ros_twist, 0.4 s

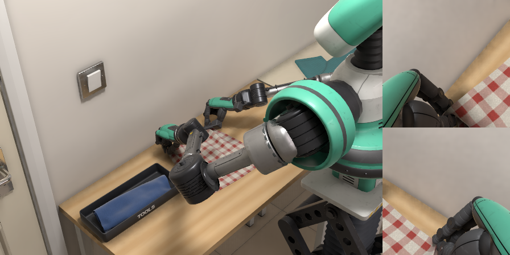R 584 -48 23, 22 33 -92, 93 20 30, 0, tips 16 42 122, 26 47 125, 5 41 122, -10 43 56, -22 42 51. L 582 138 27, 25 11 -96, -96 18 -23, 0, tips 14 -40 125, 22 -49 125, 6 -48 125, -10 -43 56, -22 -42 51. Base. Camera -503 1033 1227, 58 -53 -62, -69 -72 -3

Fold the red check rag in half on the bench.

right_twist: {linear: {x: 0.000, y: 0.000, z: 0.000}, angular: {x: 0.00, y: 0.00, z: 0.00}}
right_gripper: {position: 0.017}
right_thumb: {thumb_x: -0.006, thumb_y: -0.073, thumb_z: 0.022}
right_index: {index_x: 0.009, index_y: 0.066, index_z: 0.013}
right_middle: {middle_x: 0.004, middle_y: 0.070, middle_z: 0.016}
right_ring: {ring_x: 0.000, ring_y: -0.005, ring_z: 0.019}
right_little: {little_x: 0.000, little_y: -0.005, little_z: 0.015}
left_twist: {linear: {x: 0.000, y: 0.000, z: -0.001}, angular: {x: 0.00, y: 0.00, z: 0.00}}
left_gripper: {position: 0.017}
left_thumb: {thumb_x: -0.006, thumb_y: 0.084, thumb_z: 0.019}
left_index: {index_x: 0.010, index_y: -0.067, index_z: 0.013}
left_middle: {middle_x: 0.001, middle_y: -0.063, middle_z: 0.010}
left_ring: {ring_x: 0.000, ring_y: 0.004, ring_z: 0.019}
left_little: {little_x: 0.001, little_y: 0.005, little_z: 0.015}
cmd_vel: {linear: {x: 0.000, y: 0.000}, angular: {z: 0.000}}
